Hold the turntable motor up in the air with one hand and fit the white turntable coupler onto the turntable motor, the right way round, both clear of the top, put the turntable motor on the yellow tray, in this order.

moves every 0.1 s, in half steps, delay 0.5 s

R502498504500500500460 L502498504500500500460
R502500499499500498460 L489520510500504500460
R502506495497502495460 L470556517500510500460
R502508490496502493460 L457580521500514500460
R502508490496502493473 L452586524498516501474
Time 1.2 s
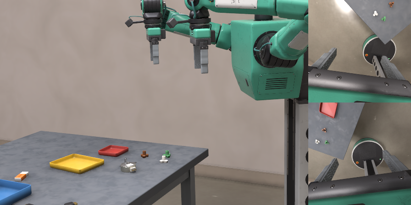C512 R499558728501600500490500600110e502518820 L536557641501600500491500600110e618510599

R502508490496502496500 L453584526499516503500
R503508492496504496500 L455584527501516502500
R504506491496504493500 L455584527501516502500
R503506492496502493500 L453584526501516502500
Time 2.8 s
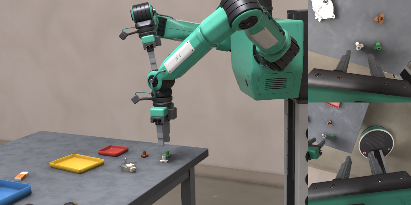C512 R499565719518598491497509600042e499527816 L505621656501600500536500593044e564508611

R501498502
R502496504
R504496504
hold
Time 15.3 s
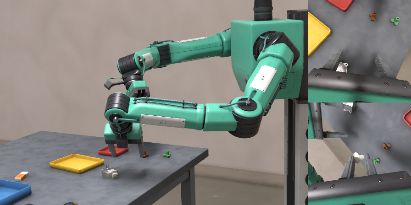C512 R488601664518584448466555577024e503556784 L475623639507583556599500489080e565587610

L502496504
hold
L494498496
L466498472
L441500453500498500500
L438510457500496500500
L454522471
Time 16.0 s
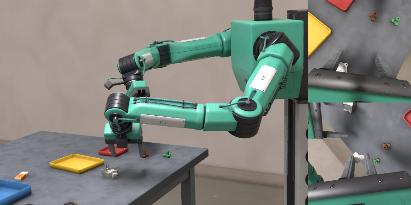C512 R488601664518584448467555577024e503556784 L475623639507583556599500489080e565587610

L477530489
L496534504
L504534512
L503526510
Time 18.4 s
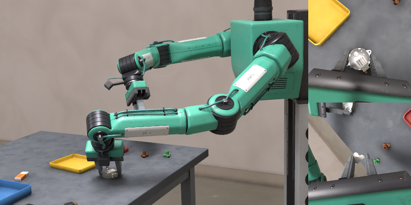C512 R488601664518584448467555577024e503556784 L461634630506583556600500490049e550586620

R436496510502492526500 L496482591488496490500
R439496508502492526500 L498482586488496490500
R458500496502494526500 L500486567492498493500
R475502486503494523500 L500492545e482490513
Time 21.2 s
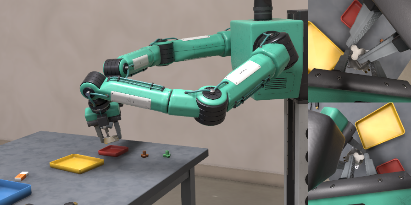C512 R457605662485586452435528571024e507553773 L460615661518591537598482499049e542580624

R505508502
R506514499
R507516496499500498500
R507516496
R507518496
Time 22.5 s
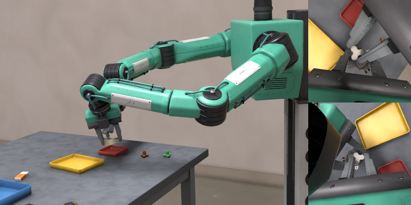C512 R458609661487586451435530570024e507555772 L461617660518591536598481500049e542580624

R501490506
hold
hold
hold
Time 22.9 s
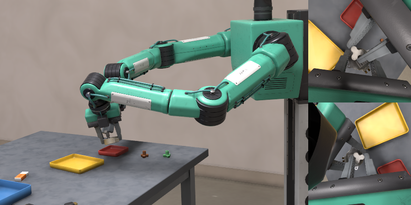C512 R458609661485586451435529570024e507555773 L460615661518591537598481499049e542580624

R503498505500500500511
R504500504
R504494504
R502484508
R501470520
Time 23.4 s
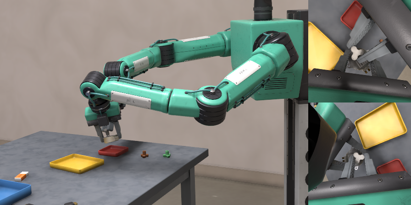C512 R458608661485586452435528571024e507554772 L460615661517591538598482499049e542580624

R502460530 L496498502
R500456545 L462502504505492506500
R499460556 L425506502508484512500
R497462566 L407508502509480513500
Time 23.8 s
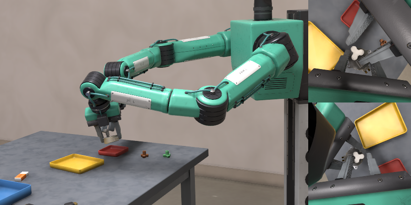C512 R458608662485586452435528571035e507554773 L460615661517591538598482499049e542580624

R497462566 L404508501510478515500
R499474543 L411512502511478517500
R503490514500500500500 L422518501512478519500
L450534498512478516500
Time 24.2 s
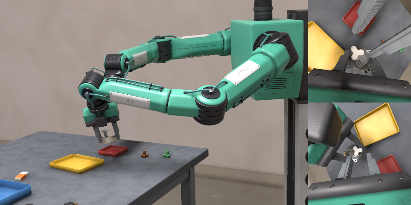C512 R457600668485586452435528571035e503550780 L457615660515591540599483501049e540580626

L479542499512480514500
L496528502505488511500
hold
hold
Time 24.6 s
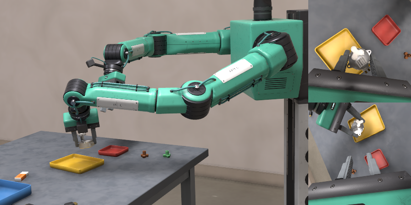C512 R456593680485586452435528571035e499546794 L436618661500588548599492515049e530577637

hold
L502510504
L503524501
L504526503
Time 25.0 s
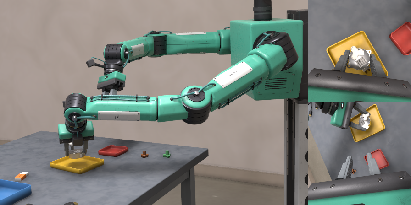C512 R456594679485586452435528571035e499546794 L429626660485583553596500527049e531582638

R502496504 L504518503
L504512503
L503506501
hold
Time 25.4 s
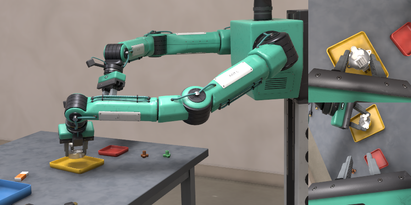C512 R456593680485586452435528571035e499546794 L429627661484583553596501527049e531582639

hold
L504498503500500500523
hold
hold
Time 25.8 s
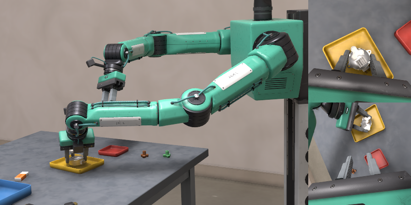C512 R456593680485586452435528571035e499546794 L429632661484583553596501527049e531584640

hold
L503494501
L506476490
L510452479
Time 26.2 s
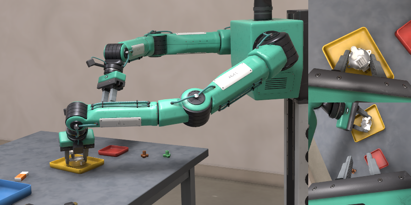C512 R456593680485586452435528571035e499546794 L429633660484583553596500527068e531584640

L513426473e502466477
L514410475e499458476
L513400476
L512406479
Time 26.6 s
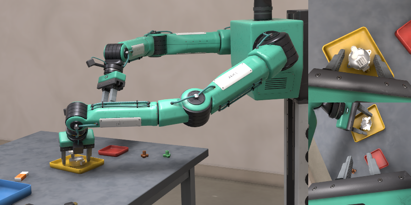C512 R456593680485586452435528571035e499546794 L429632660484583553596500527072e531584640

L509440487
hold
L501498502
hold
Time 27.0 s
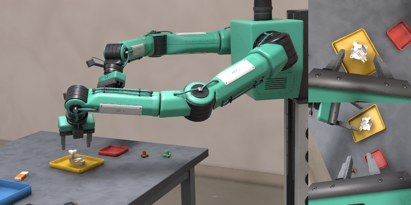C512 R456593680485586452435528571035e499546794 L431616654484583553596501527072e533578634

hold
hold
hold
L504498503
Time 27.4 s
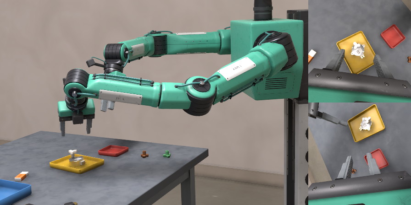C512 R456593680485586452435528571035e499546794 L432606651484583553596501527072e533573632

hold
hold
hold
hold
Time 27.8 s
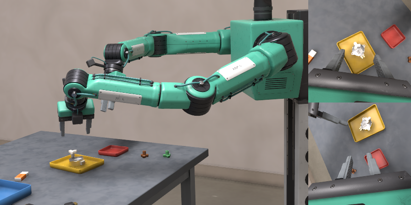C512 R456593680485586452435528571035e499546794 L432606651484583553596501527072e533573632

hold
hold
hold
hold
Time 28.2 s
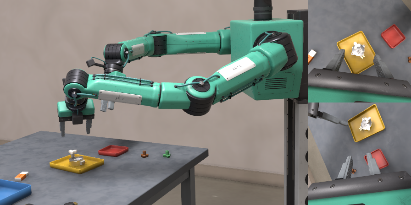C512 R456593680485586452435528571035e499546794 L432606651484583553596501527072e533573632

done
